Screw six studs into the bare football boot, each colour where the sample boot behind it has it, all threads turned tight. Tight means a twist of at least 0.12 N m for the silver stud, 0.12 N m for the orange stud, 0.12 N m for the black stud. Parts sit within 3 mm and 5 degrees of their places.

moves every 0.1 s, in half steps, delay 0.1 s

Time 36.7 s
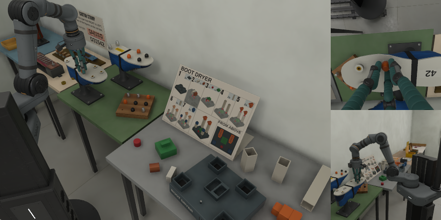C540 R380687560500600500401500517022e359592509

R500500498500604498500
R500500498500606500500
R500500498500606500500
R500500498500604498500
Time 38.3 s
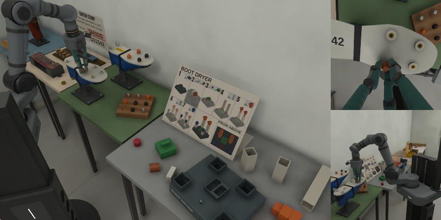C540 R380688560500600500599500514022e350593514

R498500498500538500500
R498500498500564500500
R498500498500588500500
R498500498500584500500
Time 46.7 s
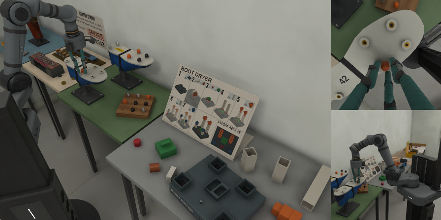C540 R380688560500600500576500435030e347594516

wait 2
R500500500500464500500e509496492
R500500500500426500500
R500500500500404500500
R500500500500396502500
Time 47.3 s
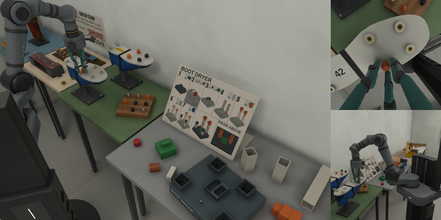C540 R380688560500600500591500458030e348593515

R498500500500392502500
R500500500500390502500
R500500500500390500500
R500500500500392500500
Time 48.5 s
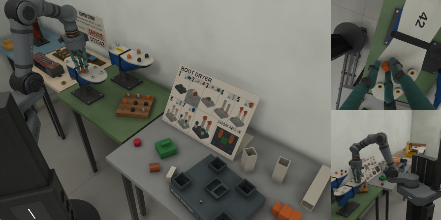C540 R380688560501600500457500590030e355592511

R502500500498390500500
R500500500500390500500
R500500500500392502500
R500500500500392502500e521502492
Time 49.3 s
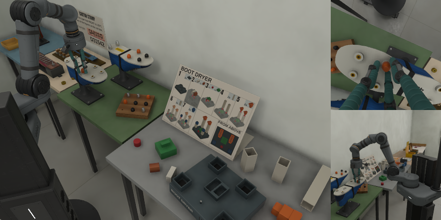C540 R380688559500600500413500451030e361592508

R500500502498392502500
R500500500500392502500
R500500500500392500500
R500500500500390500500
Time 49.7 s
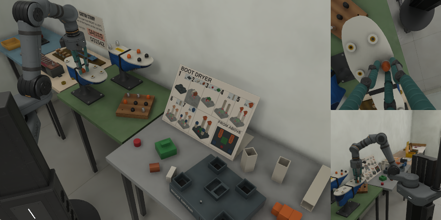C540 R380688560500600500476500403030e363593507

R500500500500390500500
R502500500500398502486
R502500500500434500500
R500500500500472500500
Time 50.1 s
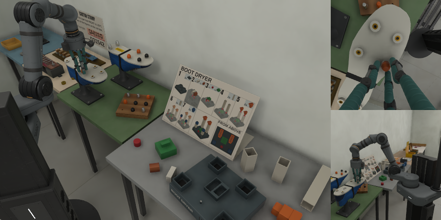C540 R380688560500600500553500415028e365593506

hold
hold
hold
R500500500500536500500
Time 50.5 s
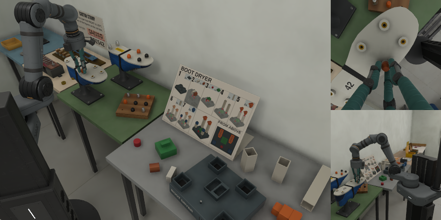C540 R380688560500600500563500423022e365593506

R500500500500572500500
R500500500500592500500
R500500500500600500500
R500500500500604500500
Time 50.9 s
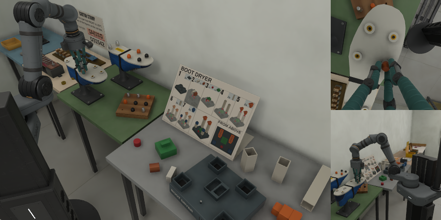C540 R380688560500600500524500403022e364593507

R500500500500604500500
R500500500500606500500
R500500500500606498500
R500500500500606498500
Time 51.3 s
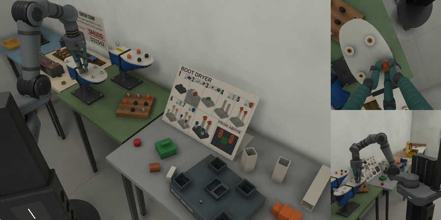C540 R380688560500600500448500414022e362593508

R500500500500606500500
R502500500500606500500
R502500500500606498500
R500500500500604498500e494498501
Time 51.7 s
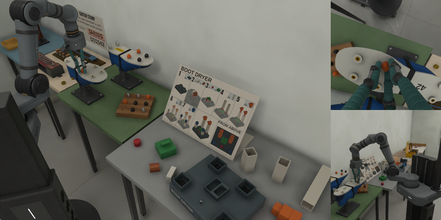C540 R380688560499600500403499478022e360592509

R500500498500606498500
R500500498500606500500
R500500500500468500500
hold
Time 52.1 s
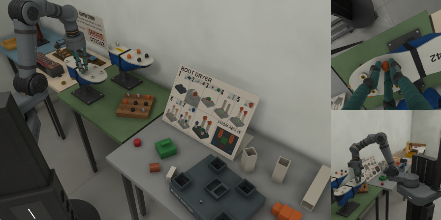C540 R380688560500600500415500552023e358592510

hold
hold
hold
R502500500500524500500
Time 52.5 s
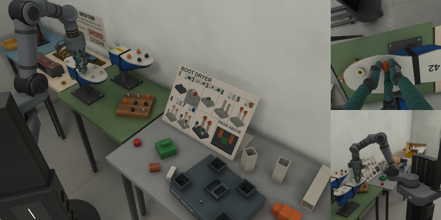C540 R380688560500600500402500522022e359592509

R502500500500542500500
R502500500500532500500
hold
hold
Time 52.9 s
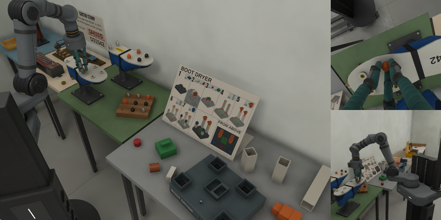C540 R380688560500600500408500540022e359592510

R502500500500522500500
R500500500500540500500
R502500500500532500500
hold
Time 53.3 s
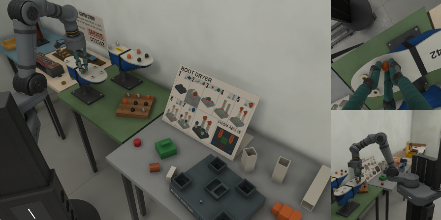C540 R380688560500600500416500554022e358592510

hold
R502500500500502500510
R500500500500502500508
hold
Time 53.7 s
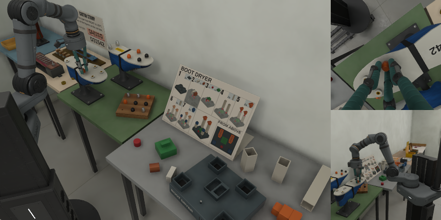C540 R380688560500600500418500557023e358592510

hold
hold
hold
hold
R500484500
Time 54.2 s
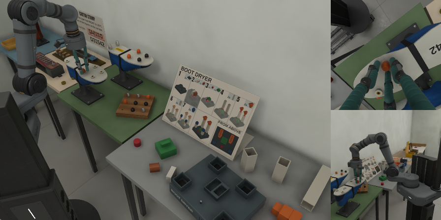C540 R380688560500600500419500558030e358592510

R502468500
R510454500500494500500
R525448501500486500504
R556460507500480500500
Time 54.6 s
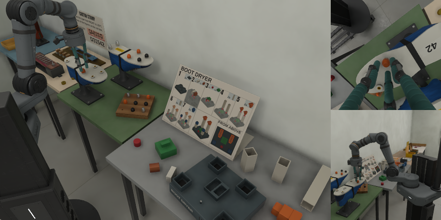C540 R381682560500600500418500557030e358591508

R586480512500476500500
R602494512500476500500
R602502512502476498500
R600514513502476498500
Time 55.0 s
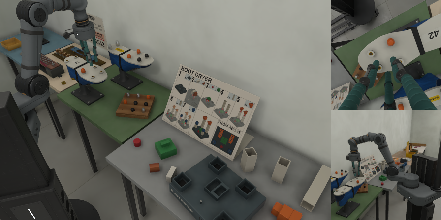C540 R397676562500600500409500542034e367594511

R596528512502474498500
R584554512502474498500
R565574512504476497500
R547588511504476497500
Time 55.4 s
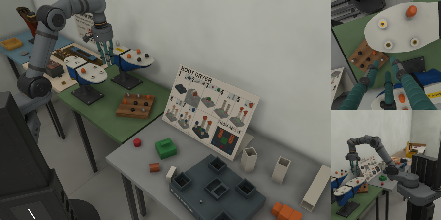C540 R417682565500600501403500524034e382602517

R538594509504476497500
R534598508504474497500
R534598508504474497500
R532596508502476498500
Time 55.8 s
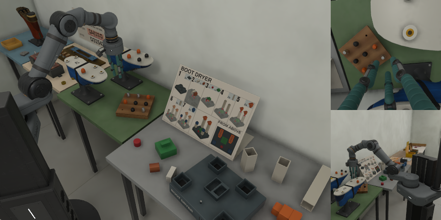C540 R426702567501600502400501506034e390610522

R528590509502476498500
R522576508504476497500
R518562507502476498500
R509546504502478498500
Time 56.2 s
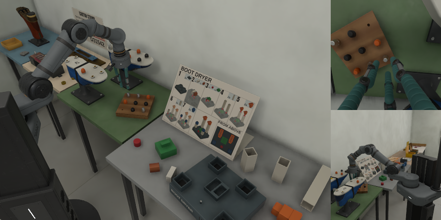C540 R433722568501600503401502487034e397621526

R502532502502484498500
R500516500502490498500
hold
R500500502500500500500
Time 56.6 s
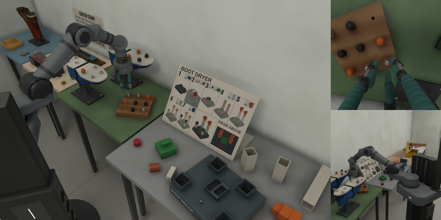C540 R434729568502600504403503475034e400625527

hold
hold
R498510500
R496520501
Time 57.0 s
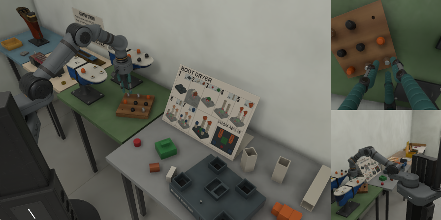C540 R434729569502600504403503475034e400625527

R496526503
R498528502
R498526502
R500522500
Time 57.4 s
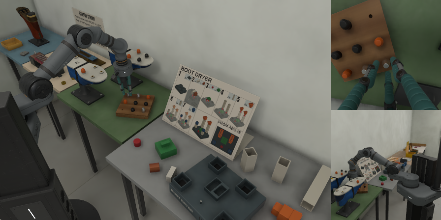C540 R434734569502600504403503475034e400628529

R500514500
R500510500500500500484
R500506500
R500504500
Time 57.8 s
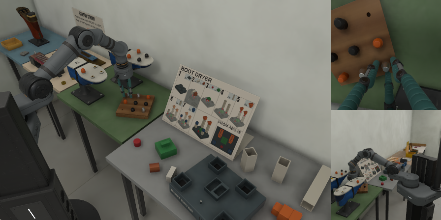C540 R433738569502600504403503475034e401630530

hold
R500500500
hold
hold
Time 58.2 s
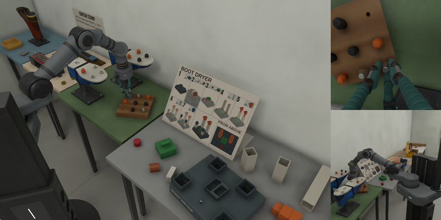C540 R433738569502600504403503475022e401630530

hold
hold
R500488500
R500472500500498500500
R494452499500488500500
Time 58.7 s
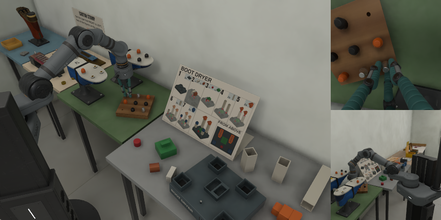C540 R434736569502600504403503475022e401630530

R486436501500476500500
R476420503498464498500
R470408504498456498500
R466400505496454501500
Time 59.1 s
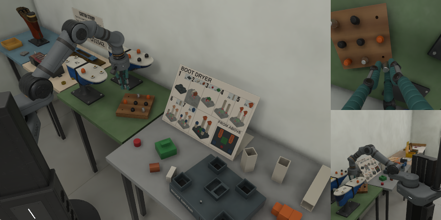C540 R430721570503600504411504455022e397621527

R467394507496454501500
R467394507496454501500
R465396507496454501500
R461398510496454501500
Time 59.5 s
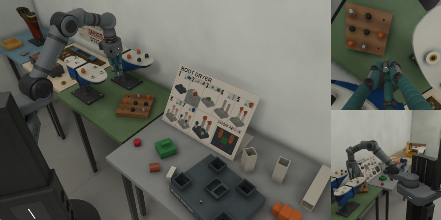C540 R423698571502600503432504427022e389611522

R455402511496454501500
R436420519498452500500
R415442525498452500500
R400468532496454501500
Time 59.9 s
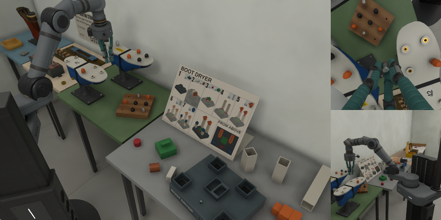C540 R411679574501600503461503408022e382605521

R395490535496454501500
R395502535496454501500
R392500533498454500500
R392500533498454502500e454500517
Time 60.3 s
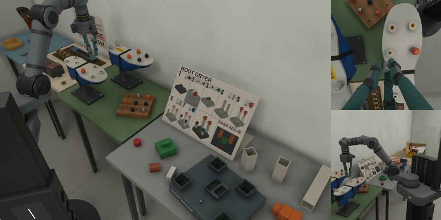C540 R388677581501600500495500400022e370602524

R395500535500454502500e457504521
R397500535500454502500
R396500533500454502500
R410500528498454500500
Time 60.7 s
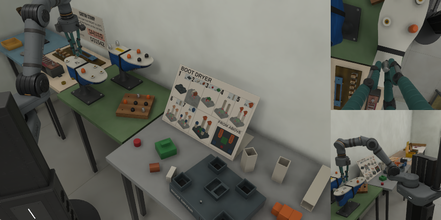C540 R365677588500600500530500405022e359602528

R427500525500456500500
R447500519500462502500
R464500513500468502500
R481500506500482502500
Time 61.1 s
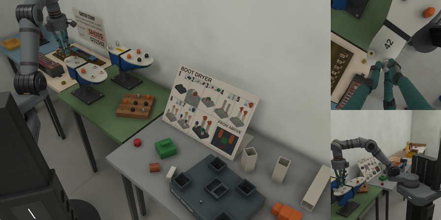C540 R350677592500600500558500419022e350604533

hold
hold
hold
R500508498500492500500
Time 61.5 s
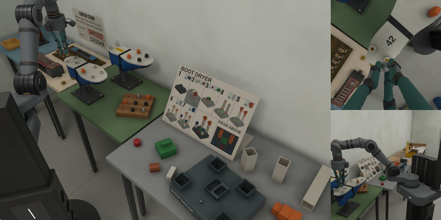C540 R349677593500600500562500422022e349604534

R498516498500484500500
R497524496500480500500
R497528496500482500500
R497526496500482500500
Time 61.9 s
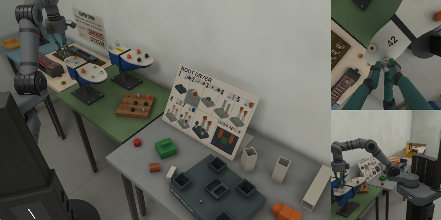C540 R348681592500600500571500429022e349604533

R498524498500482500500
R500520498500488500500
R500516498
R500512500
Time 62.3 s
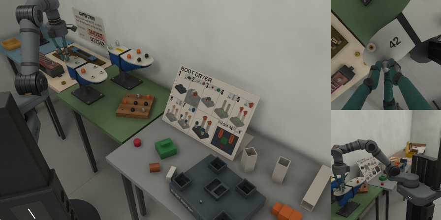C540 R348686592500600500578500437022e350605533

R500508500
hold
hold
R502502500500538500500
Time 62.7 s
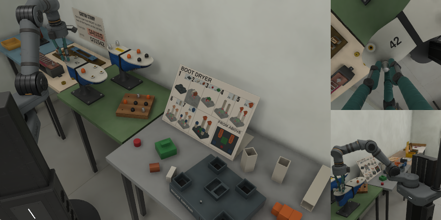C540 R348687592500600500578500437022e350605534

R502502500502576500500
R502502500500596500500
R502502500500604500500
R500502500500610498500
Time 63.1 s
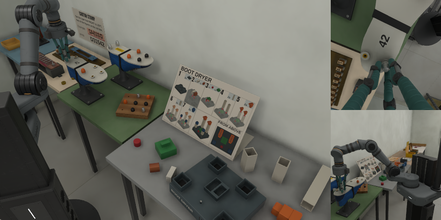C540 R348687592499600500532500405022e349605533

R502502500500612498500e498502502
R502502500500610500500
R502502500500610500500
R502502500500610498500
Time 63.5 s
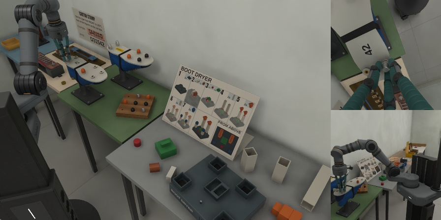C540 R348687592500600500451500413022e349604533

R502502500500606500500
R502502500500580500500
R502502500500552498500
R502502500500538498500
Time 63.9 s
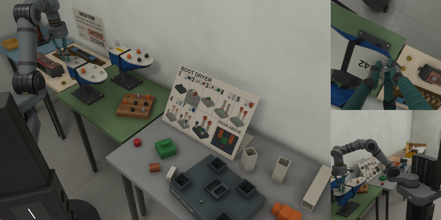C540 R348687592500600500407500462022e348603533

R502502500500536500500
R502502500500536500500
R502502500500542498500
R502502500500568498500
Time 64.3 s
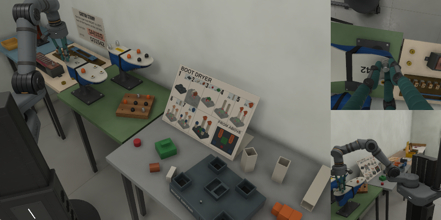C540 R348687592500600500401500490022e347603534

R502502500500594500500
R502502500500606500500
R502502500500610498500
R502502500500610498500e498500500
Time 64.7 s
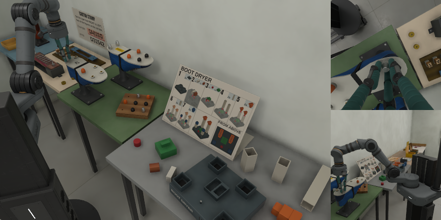C540 R348687592500600500417500556022e346603534

R502502500500610498500
R502502500500612500500
R502502500500610498500
R502502500500610498500
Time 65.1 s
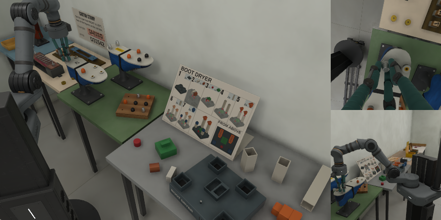C540 R348687592499600500486500599022e345602534

R502502500500610498500
R502502500500610498500
R502502500500610498500
R502502500500610498500
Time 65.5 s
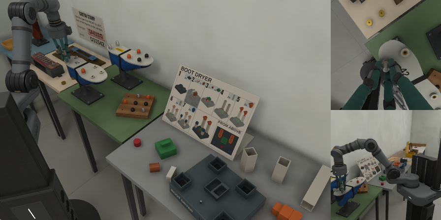C540 R348687592499600500563500577022e343602534

R500502500500610498500
R500502500500610498500
R502502500500606498500
R502500500500588498500e496500503
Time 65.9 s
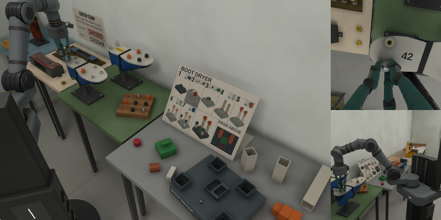C540 R348687592499600500600501506022e340602535

R502500500500566498500
R502500500500536500500
hold
hold
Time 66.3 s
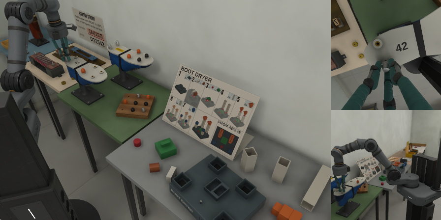C540 R348687592500600500594500466022e339601535

R500500500500500500510
R500500500500500498508
hold
hold
